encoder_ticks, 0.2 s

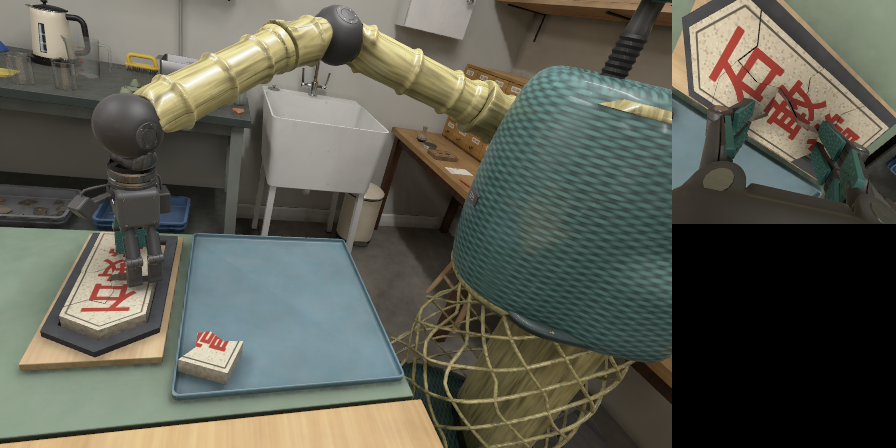R joints 106 -7 61 66 -62 -70 24, 797 275 880, 0 0 -100, 65 -76 0, 81. Torso joints 588. Camera 506 764 1306, -3 -87 -49, -98 -8 21
3251,1963,2747,2795,1345,1247,2318,81,588

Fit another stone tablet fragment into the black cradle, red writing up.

3250,1962,2745,2795,1344,1249,2318,69,588
